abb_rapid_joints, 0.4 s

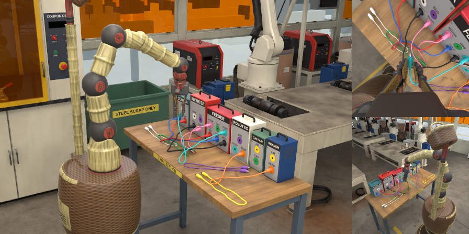R joints -6 -7 24 104 11 53 -52, 508 90 218, 9 16 -98, 79 -61 -2, 16. Torso joints 173. Base. Camera -619 -1742 958, 49 81 -34, 86 -51 1
MoveAbsJ [-5.8,-7.3,23.7,104.5,10.6,53.1,-52.2], vmax, fine, tool0;
g_MoveTo 16.4;
Set_torso [172.9];
Set_base [0.0,0.0,0.0];

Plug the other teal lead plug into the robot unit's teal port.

MoveAbsJ [3.2,-3.7,24.6,102.3,8.8,49.6,-43.9], vmax, fine, tool0;
g_MoveTo 0.0;
Set_base [0.1,-0.1,0.0];
